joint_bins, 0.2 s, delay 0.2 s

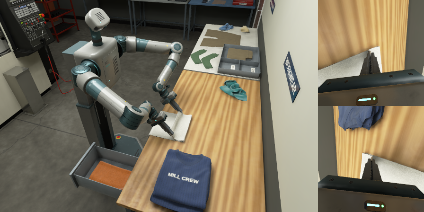R joints 83 27 -126 123 19 -79 30, 590 -122 873, 68 0 -73, -73 0 -68, 3. L joints 83 27 -126 123 19 -79 30, 589 125 873, 68 0 -73, 73 0 68, 4. Torso joints 789. Base. Camera 857 -1095 1941, -26 73 -63, 95 32 -2

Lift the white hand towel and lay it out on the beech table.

120 129 131 128 119 123 126 0 120 129 131 128 119 123 126 10 128 128 128 128
